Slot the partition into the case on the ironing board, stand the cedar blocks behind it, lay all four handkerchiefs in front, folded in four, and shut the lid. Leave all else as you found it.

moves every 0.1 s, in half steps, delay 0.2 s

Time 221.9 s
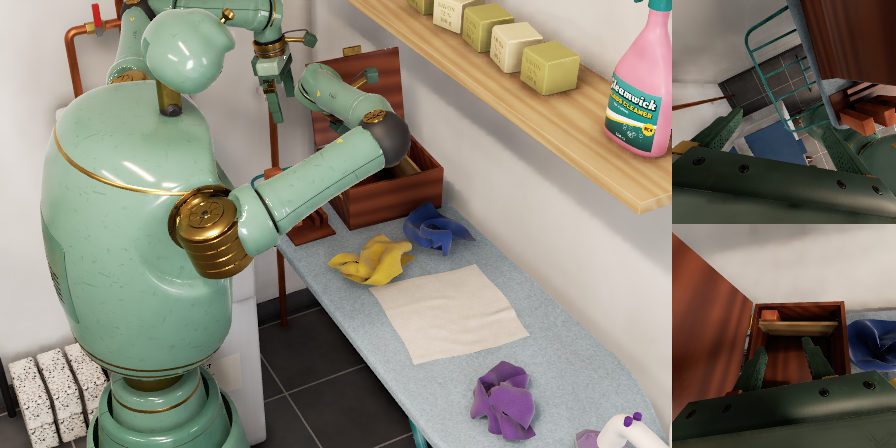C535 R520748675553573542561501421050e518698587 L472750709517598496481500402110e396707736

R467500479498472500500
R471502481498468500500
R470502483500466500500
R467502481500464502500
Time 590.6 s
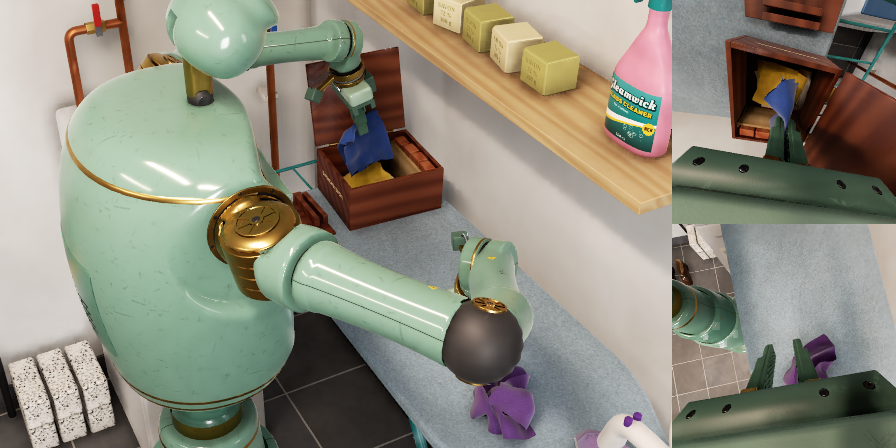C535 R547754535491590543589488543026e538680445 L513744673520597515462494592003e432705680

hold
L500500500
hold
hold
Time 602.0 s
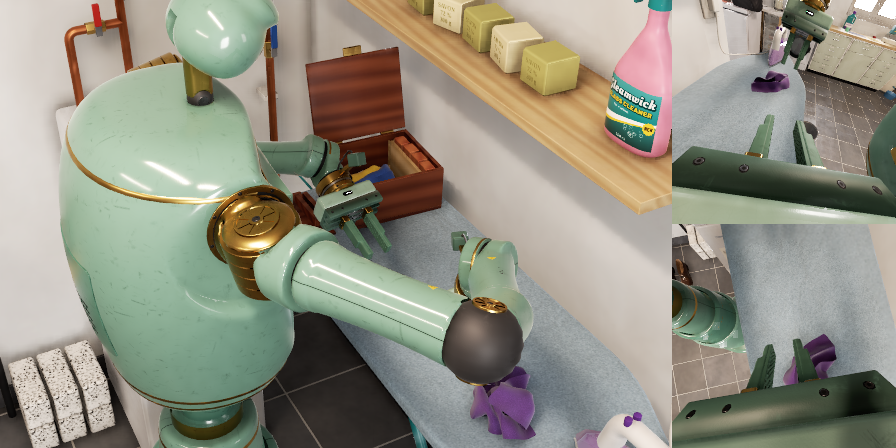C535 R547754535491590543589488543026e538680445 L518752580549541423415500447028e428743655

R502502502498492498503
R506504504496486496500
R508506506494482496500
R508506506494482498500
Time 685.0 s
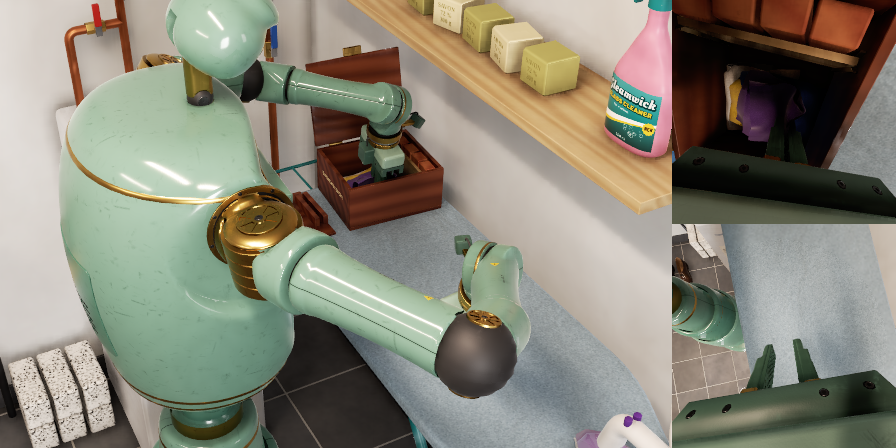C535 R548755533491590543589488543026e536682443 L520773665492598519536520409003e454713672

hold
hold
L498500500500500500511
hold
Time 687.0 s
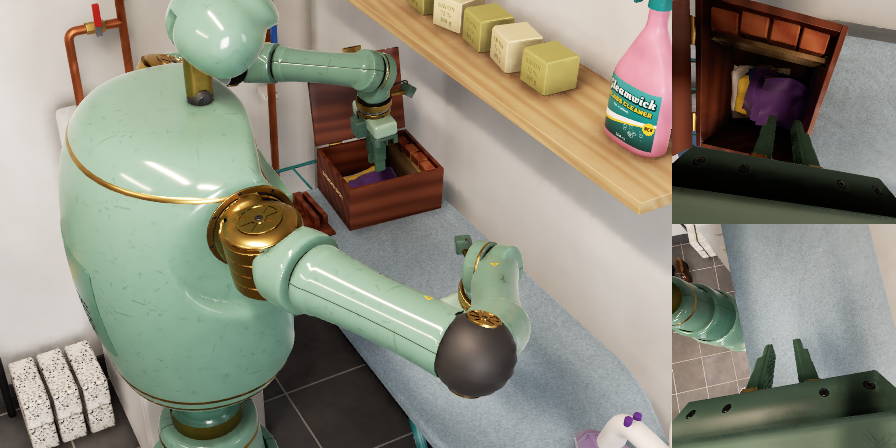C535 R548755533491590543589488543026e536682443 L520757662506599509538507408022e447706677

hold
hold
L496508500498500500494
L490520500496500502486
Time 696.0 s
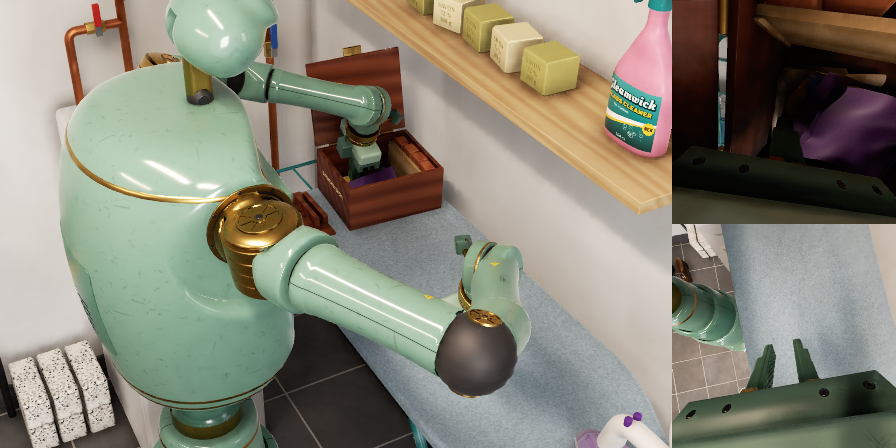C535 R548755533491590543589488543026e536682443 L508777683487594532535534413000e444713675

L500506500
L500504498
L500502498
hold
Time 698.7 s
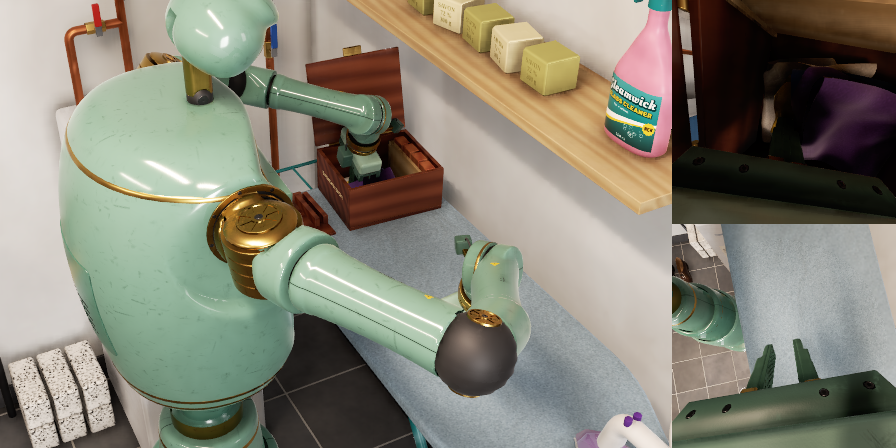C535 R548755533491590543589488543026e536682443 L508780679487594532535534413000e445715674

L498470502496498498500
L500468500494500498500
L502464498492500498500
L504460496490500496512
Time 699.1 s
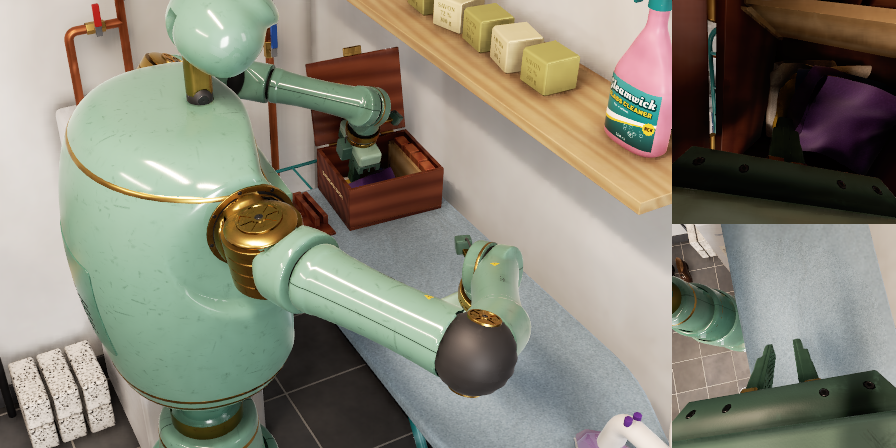C535 R548755533491590543589488543026e536682443 L508775679488595530536532412000e444713675

L506456490490500492500
L506454486490500490510
L508454484490500488500
L510454482490500488507
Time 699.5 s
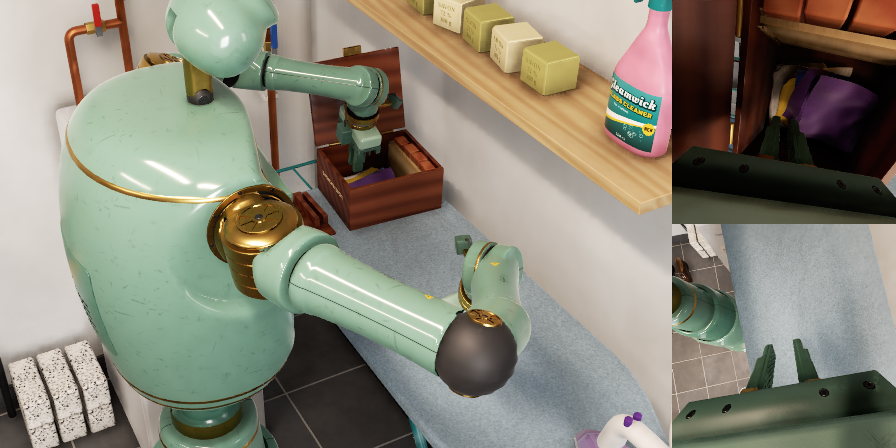C535 R548755533491590543589488543026e536682443 L509767678492597523536525410023e442709677

L507456480492500486500
L505460480494502484505
L502464484496502486500
L502468484496500488504
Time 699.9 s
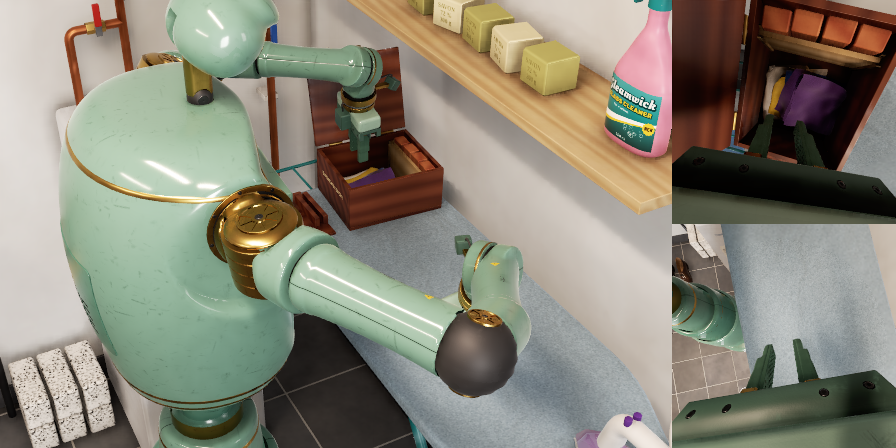C535 R548755533491590543589488543026e536682443 L511757674502599517538515409035e439705679

L504472486496500488500
L502476488496502490500
L500486494
hold
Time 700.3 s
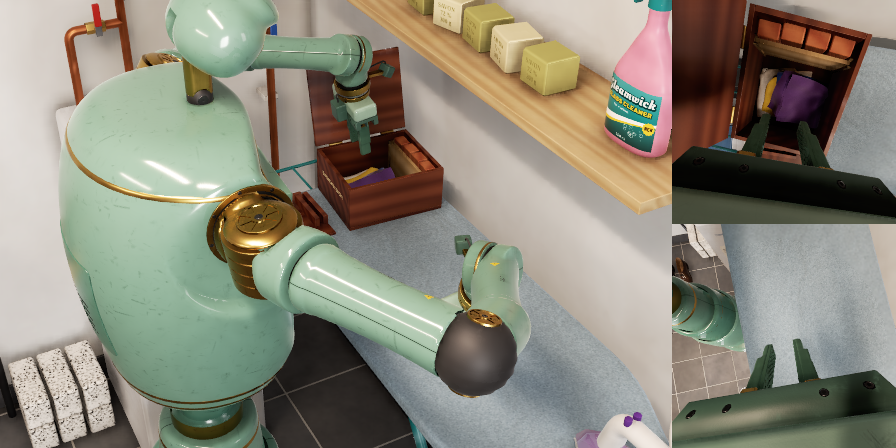C535 R548755533491590543589488543026e536682443 L512751671511598514539509408038e435702680

hold
hold
L492486496502500494500
L486474492504500488500
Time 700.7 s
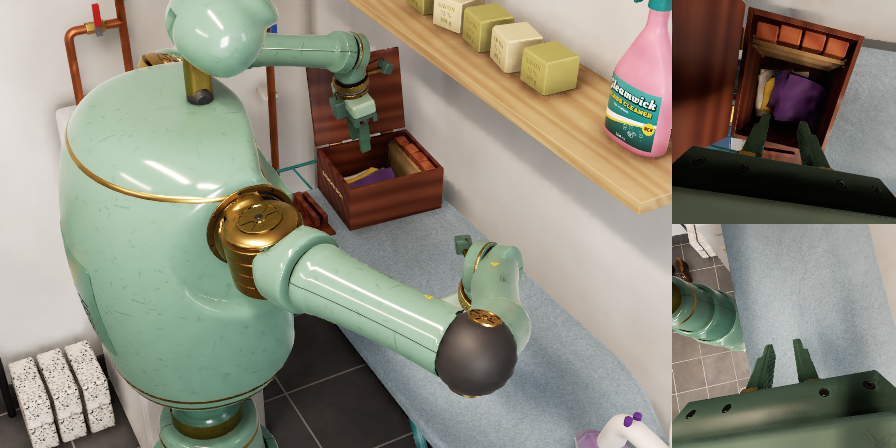C535 R548755533491590543589488543026e536682443 L512750670513598513538508408038e435702680

L482466490504500486500
L482466488504500486497
L480462489506500486500
L480460489506500484500
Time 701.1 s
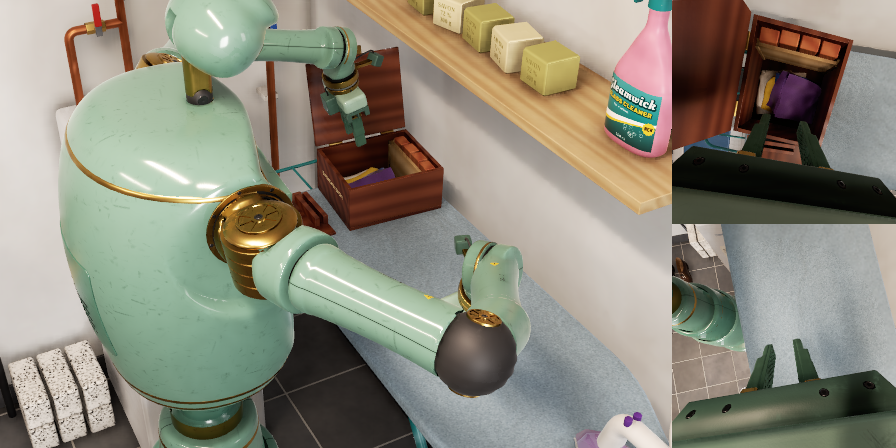C535 R548755533491590543589488543026e536682443 L509744669521597516539507408036e430699681

L480452495504502482500
L482446498503504480500
L482442500503504476500
L482438502503504474500
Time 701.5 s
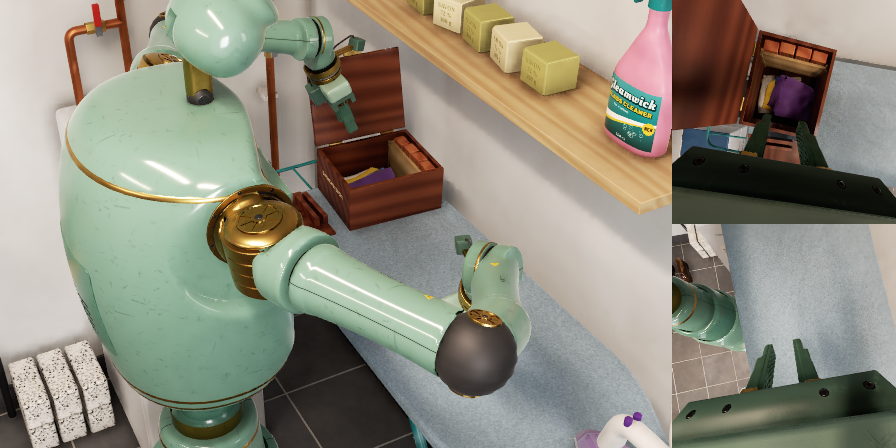C535 R548755533491590543589488543026e536682443 L505735667533593519539505408035e421694682

L482434506503504472500
L482434512503506472500
L483438526501508472500
L485444542501508474497
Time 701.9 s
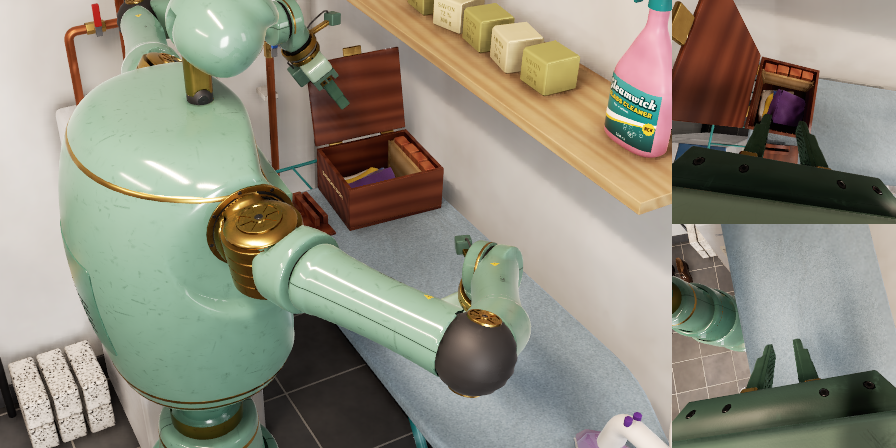C535 R548755533491590543589488543026e536682443 L501721668551584521537500407035e407686680

L485446548501508474500
L487450550501506474500
L491462552499502476500
L498482556495498480500
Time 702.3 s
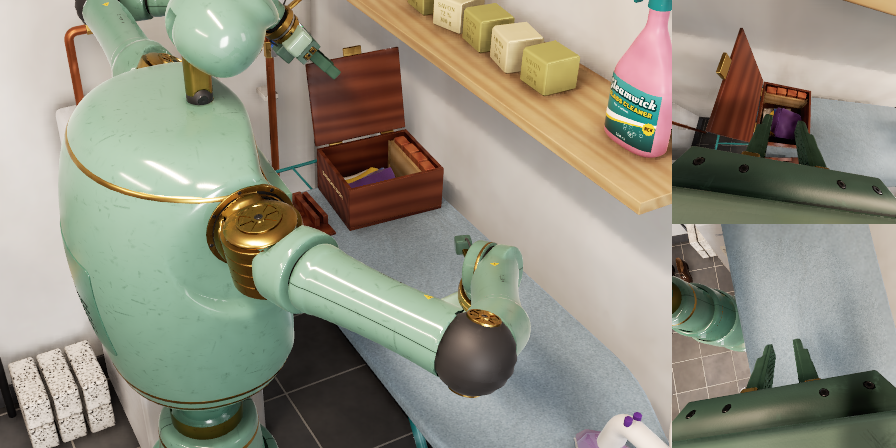C535 R548755533491590543589488543026e536682443 L498709677567572518531495405032e391674673

L502498558492496482500
L504506558492494484500
L503508552492492486500
L503508548492492486497
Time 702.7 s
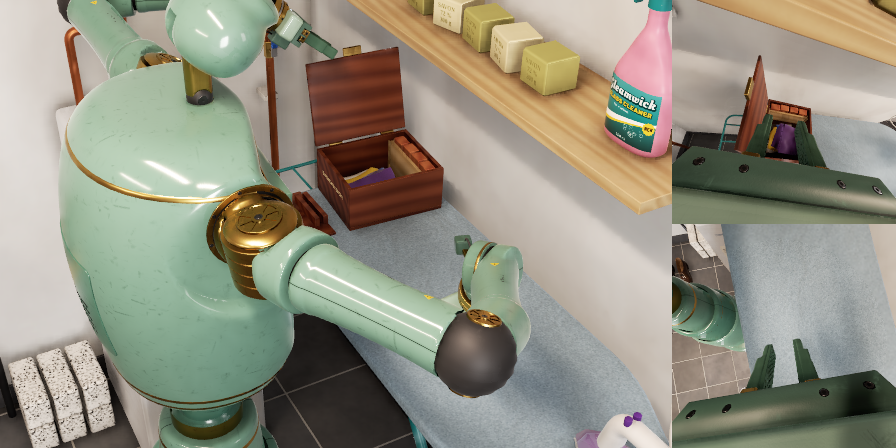C535 R548755533491590543589488543026e536682443 L497706689577562517531487406032e384671668

L503508544492492488497
L503508540494494490500
L501508538494494490500
L501506534496494490500
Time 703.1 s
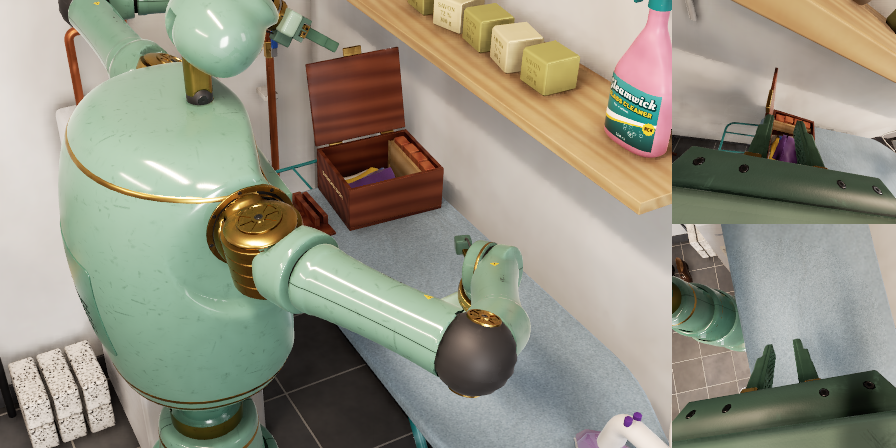C535 R548755533491590543589488543026e536682443 L498708699581556517535478409029e384673668

L501504520
hold
L498500500500500500500
hold
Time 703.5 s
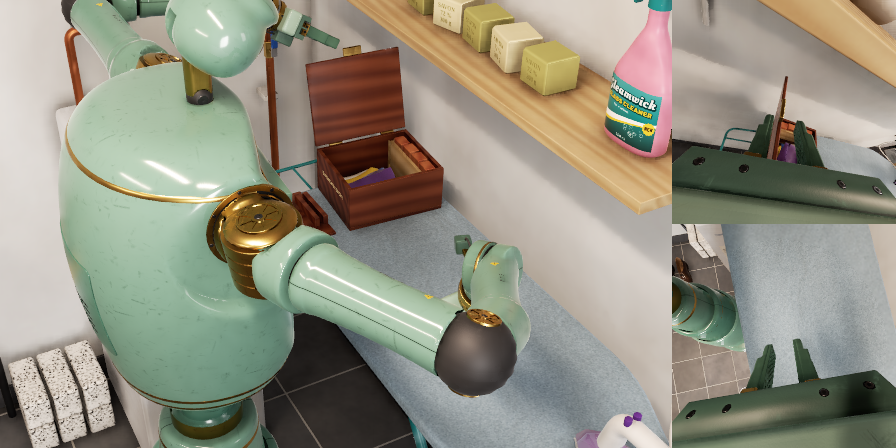C535 R548755533491590543589488543026e536682443 L498710705583552518536474410029e385674669

hold
L506504502
L514510504498500500495
L520514505
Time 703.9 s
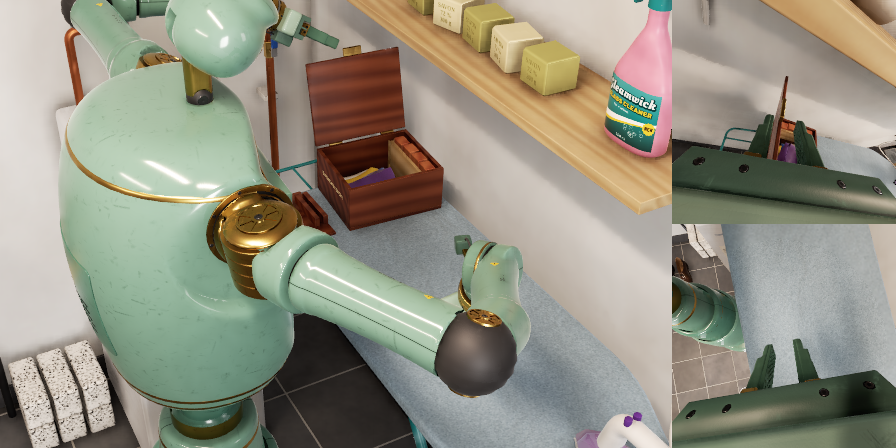C535 R548755533491590543589488543026e536682443 L498710705583552518536474410029e385674669

L522516507500500500497
L524518507
L524518507500500500496
L526518505
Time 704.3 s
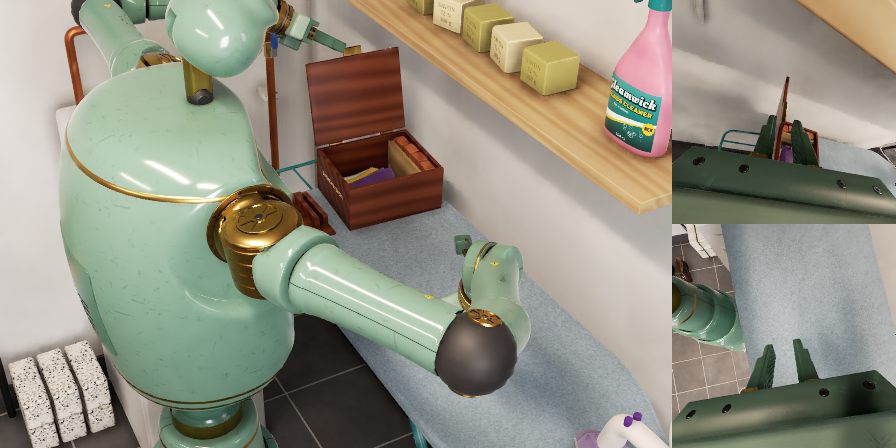C535 R548755533491590543589488543026e536682443 L503713706583552518536474410021e389676672

L524516505
L520512503
L516508504
L508504502
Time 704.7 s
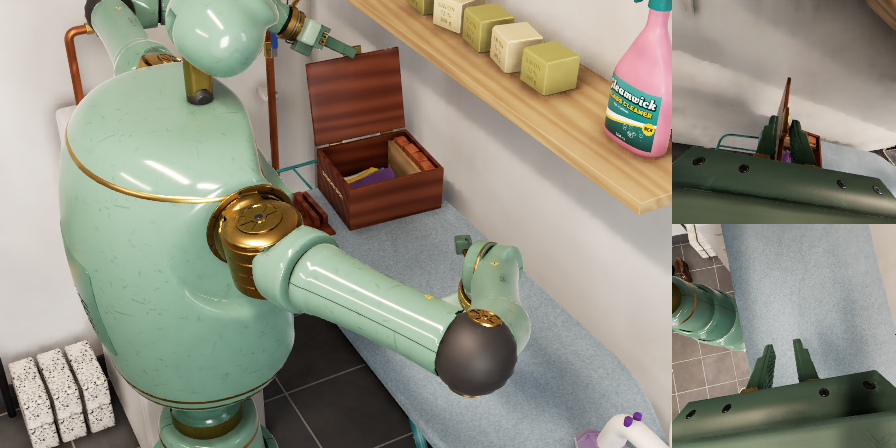C535 R548755533491590543589488543026e536682443 L508717708583553518536474410017e394679675

L502502500500500500497
hold
hold
hold
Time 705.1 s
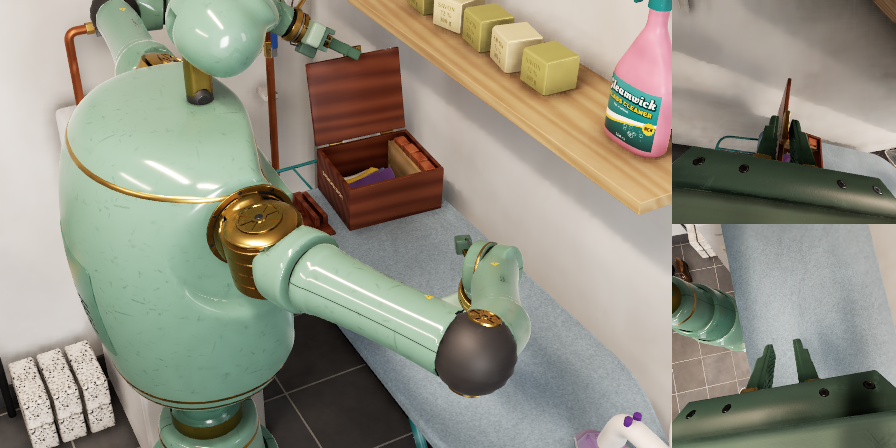C535 R548755533491590543589488543026e536682443 L510718708583553518536474410014e396680676

hold
L500498498502500502500
L502498494504500502500
L504496490506500502500
L504496488506500502500
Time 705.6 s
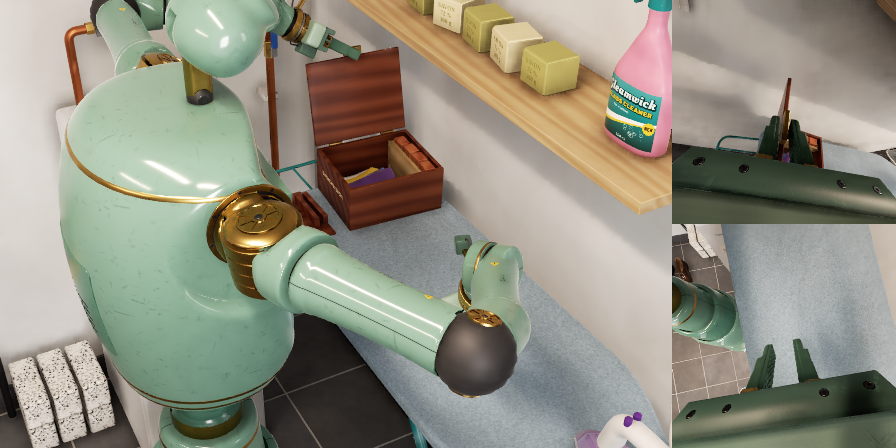C535 R548755533491590543589488543026e536682443 L510718708583553518536475410014e396680676

L504496490506500502500
L502498490506500502500
L502496488506500502500
L504496490506500504500
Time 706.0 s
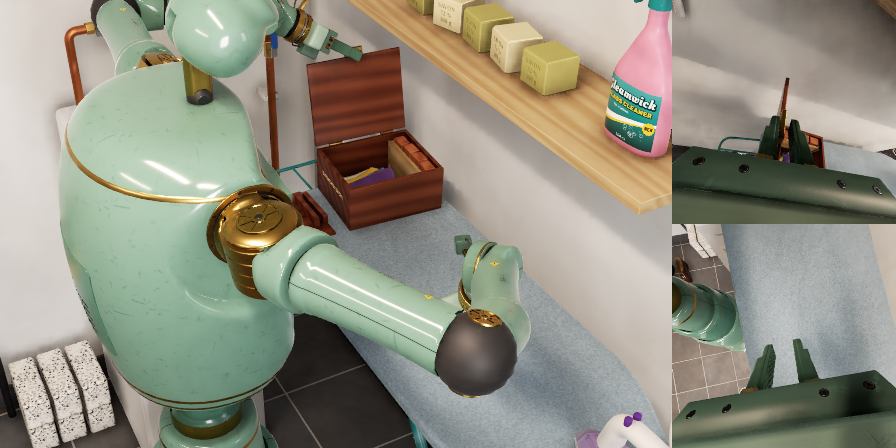C535 R548755533491590543589488543026e536682443 L511717706582553521536479409014e396680676

L504496490506500504500
L504498488506500502500
L504498488506500502500
L504498490506500502500
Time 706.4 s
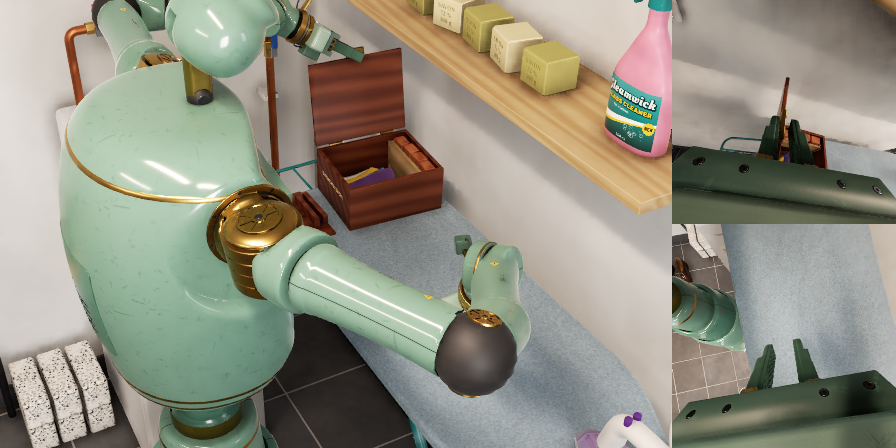C535 R548755533491590543589488543026e536682443 L512717704581554523537484408014e397680676

L504496490506500502500
L504498488506500502500
L504498488506500502500
L502498490506500502500
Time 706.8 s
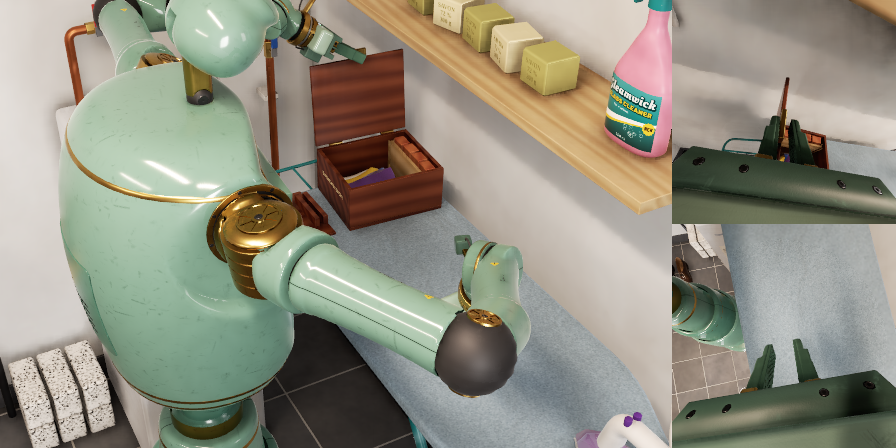C535 R548755533491590543589488543026e536682443 L513717701580554526537489408014e397681676

L504496490508500502500
L504498490506500504500
L504500490506500504500
L504500490506500502500
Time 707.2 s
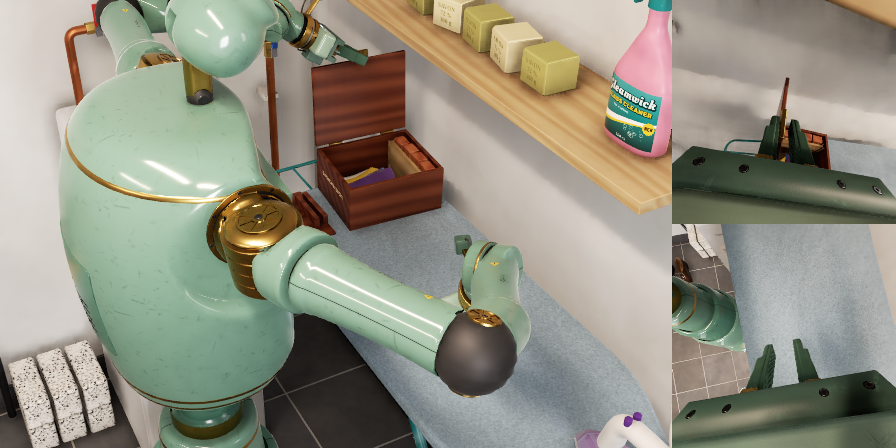C535 R548755533491590543589488543026e536682443 L514716699579554529537494407014e398681677

L504498490506500502500
L502498490506500502500
L504498488506500502500
L504500488506500504500
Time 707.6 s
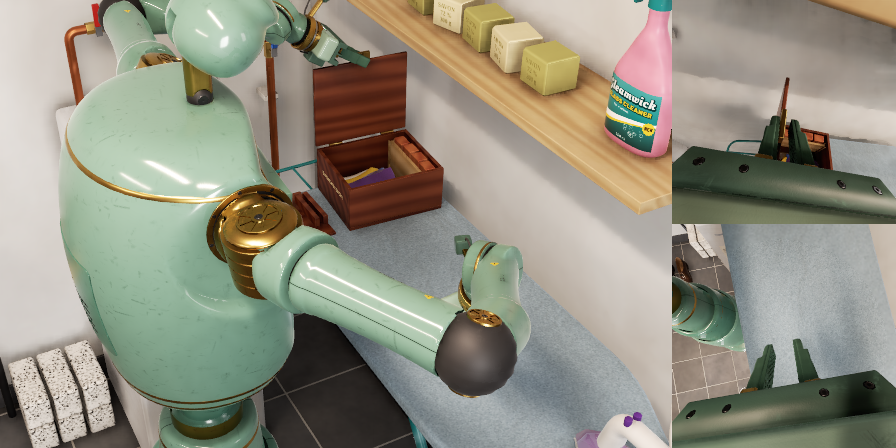C535 R548755533491590543589488543026e536682443 L514716697578555531538499407014e399682677

L504500490506500502500
L504500490506500502500
L502500490506500502500
L504498490506500502500
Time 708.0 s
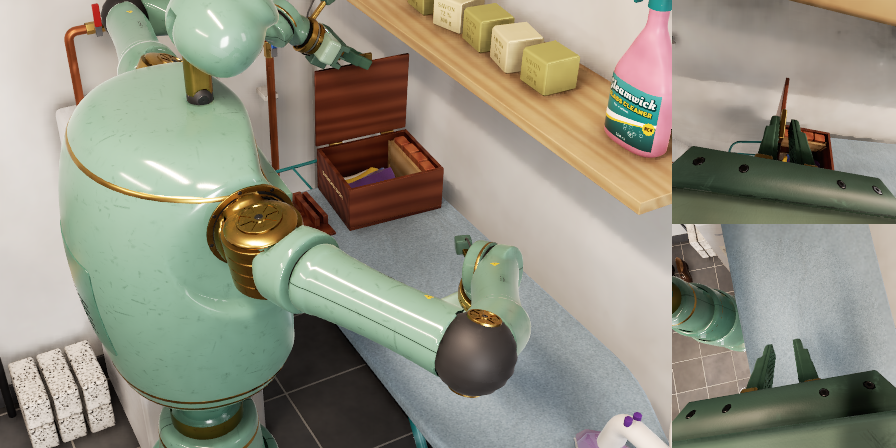C535 R548755533491590543589488543026e536682443 L515716695577554534538504407014e400683678

L502500490506500502500
L502498494
hold
hold
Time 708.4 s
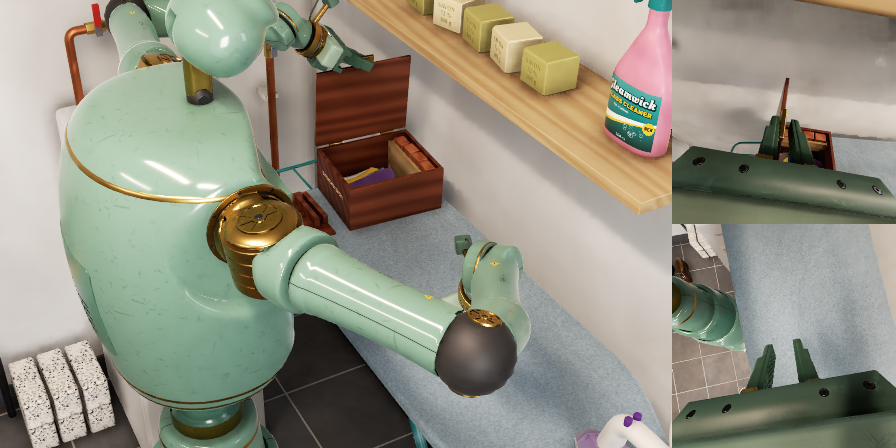C535 R548755533491590543589488543026e536682443 L516716693576554536537509408014e402683678

L500500498500500502500
L502502490506500504500
L506502482510502504500
L507504478512502504500
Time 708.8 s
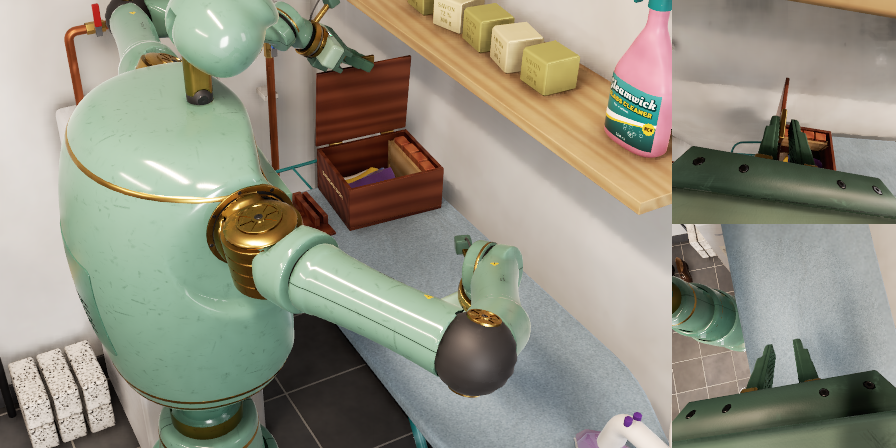C535 R548755533491590543589488543026e536682443 L516716693576555536537509408014e402684678

L507504478514500506500
L507504480514500506500
L509504478514500506500
L507504476514500506500
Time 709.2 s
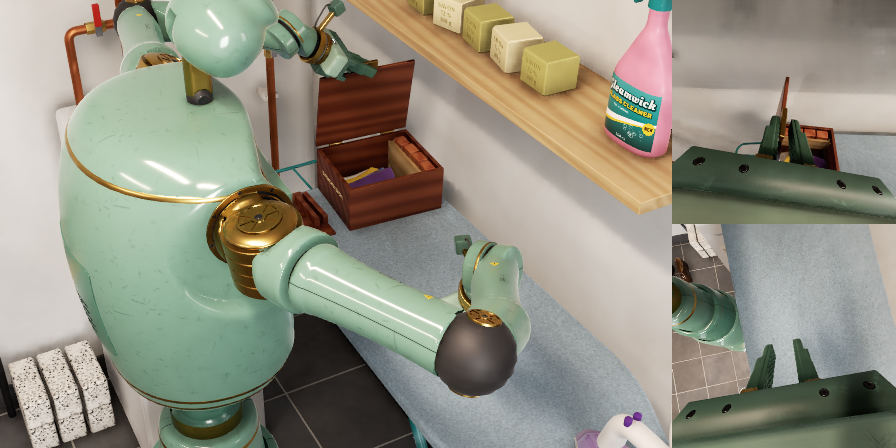C535 R548755533491590543589488543026e536682443 L518717688574554541536520409014e405685679

L507506474516500506500
L509508474516500506500
L509510474518500508500
L509512474518500508500e538516505
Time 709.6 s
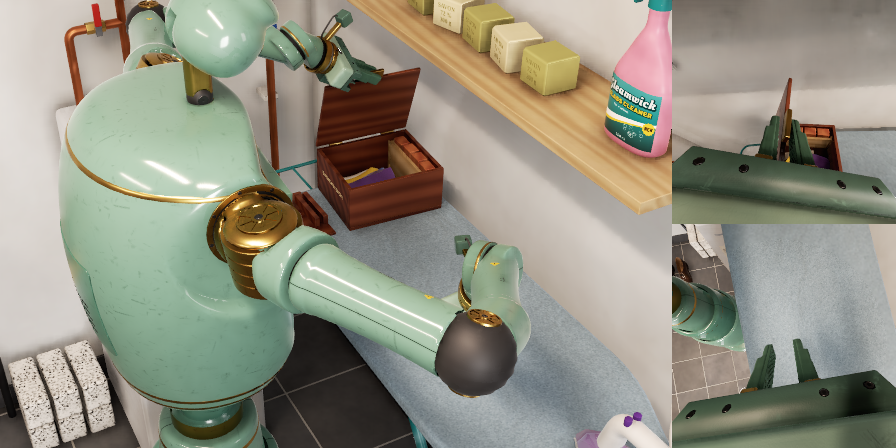C535 R548755533491590543589488543026e536682443 L520718683572552547535531412014e411689681

L511512472518500508500
L511512472518498506500
L509516472520498507500
L509518474520500507500
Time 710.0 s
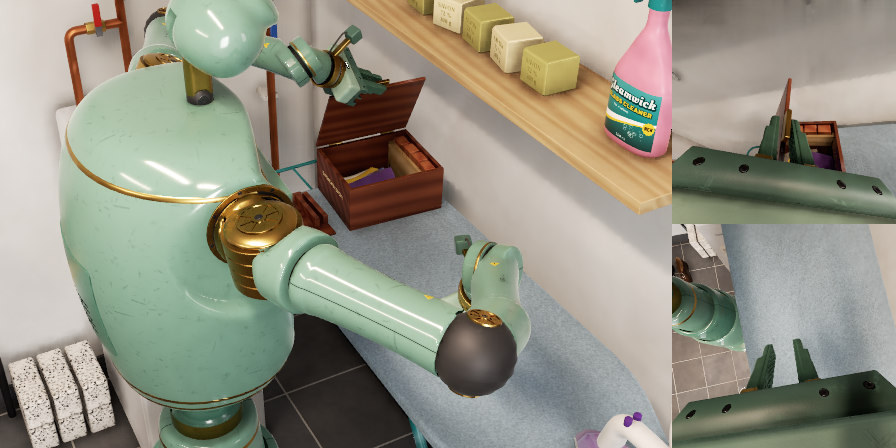C535 R548755533491590543589488543026e536682443 L522721677569549553532545417014e419693682

L511520472520500507500
L509522472522500509500
L509522474522500509500
L509524476520500507500
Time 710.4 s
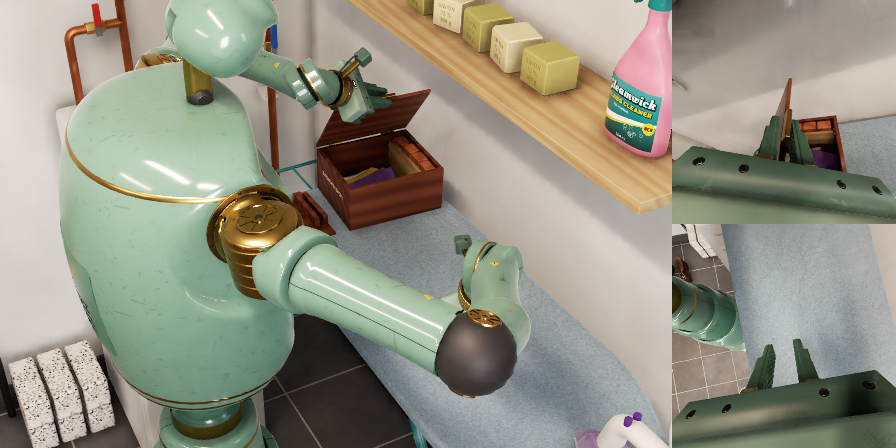C535 R548755533491590543589488543026e536682443 L524725671566544560530559425014e428699681

L509524476520500507500
L507526476520500507500
L507526478520500507500
L507526480520498507500
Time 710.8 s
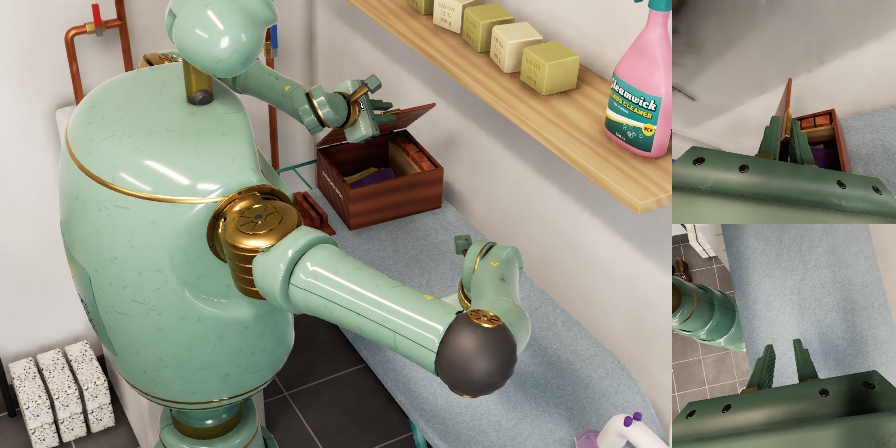C535 R548755533491590543589488543026e536682443 L527730666564538567525572435014e437706679

L506526482520498507500
L506526484518500508500e526520485
L506524486516500508500
L504524486516500506500
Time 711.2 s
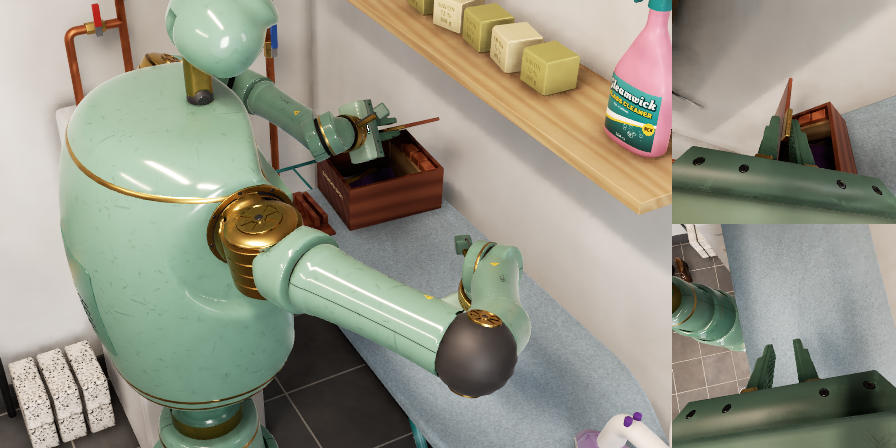C535 R548755533491590543589488543026e536682443 L528736661561532572521582447014e444714675

L504524488516500506500
L504524490516500506500
L504522490514500506500
L502522492514500506500
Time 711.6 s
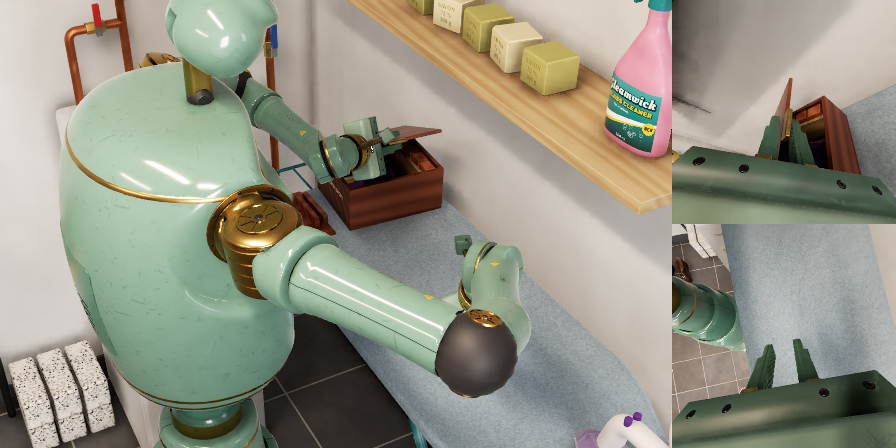C535 R548755533491590543589488543026e536682443 L529741659560525576517589457014e448718672

L502522492512500506500
L502520492512500506500
L500518492512500504500
L500512496508500502500
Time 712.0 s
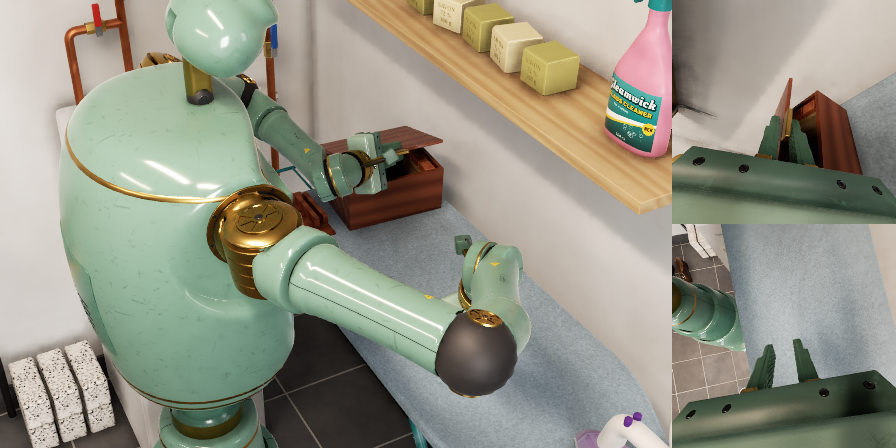C535 R548755533491590543589488543026e536682443 L530746657559520578513593466014e451722669

hold
hold
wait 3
L500500498502500502500
L500502496504500502500
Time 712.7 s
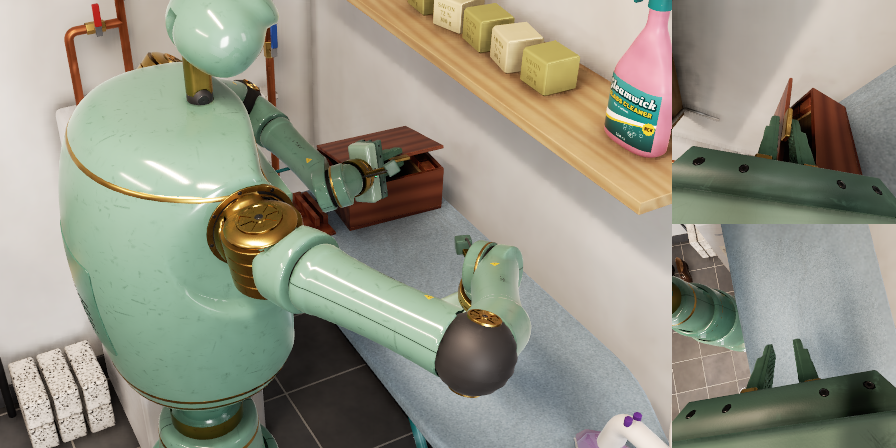C535 R548755533491590543589488543026e536682443 L530748656559517579512595471015e452724667

L500506496506500502500
L502506496506500502500
L502504496506500502500
L502504494506500502500
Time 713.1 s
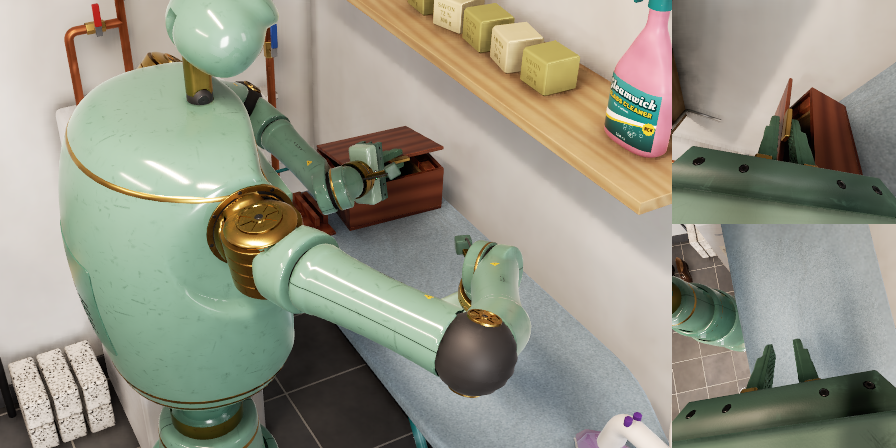C535 R548755533491590543589488543026e536682443 L530749656559516579510596473014e453725666

L502506494506500502500
L502506494506500504500
L500508494508500504500
L500508492508500504500e510502494
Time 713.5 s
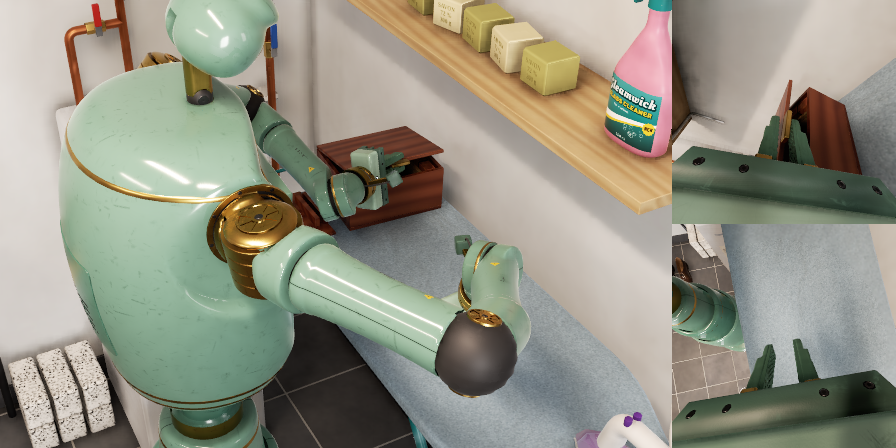C535 R548755533491590543589488543026e536682443 L531750655558513580509597478014e454726665

L502508494508500502500
L502508496508500502500
L500510496506500504500
L500508496506500504500
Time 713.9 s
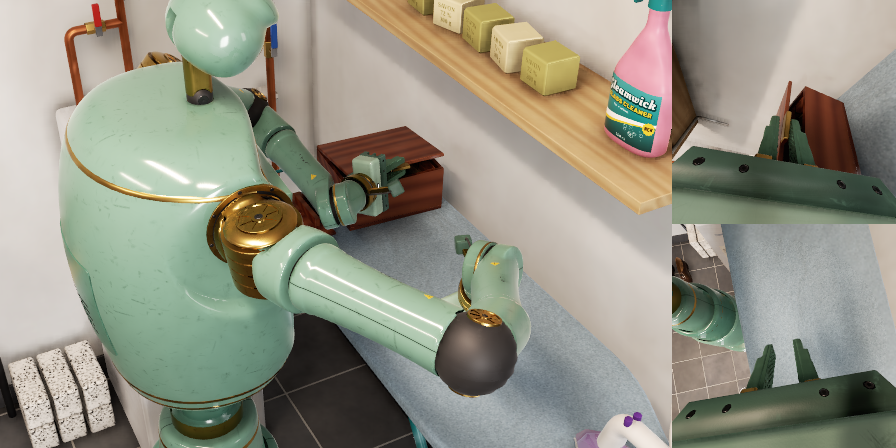C535 R548755533491590543589488543026e536682443 L531752653558510581507598483014e456727663

L500508494508500502500
L500510496508500502500
L500510498506500504500
L500510498506500504500
